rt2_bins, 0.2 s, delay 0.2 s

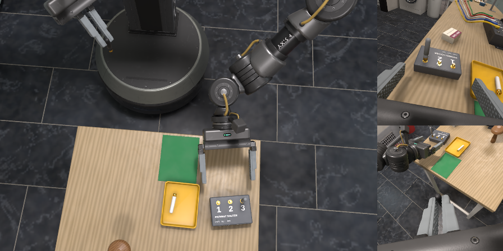R 454 33 252, 47 53 -71, 75 -67 0, 8. L 695 331 51, 92 13 -38, 15 -99 1, 109. Camera 838 244 910, -30 -2 -95, -8 100 0

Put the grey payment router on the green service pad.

0 128 128 128 128 128 128 255 140 131 119 128 128 128 2
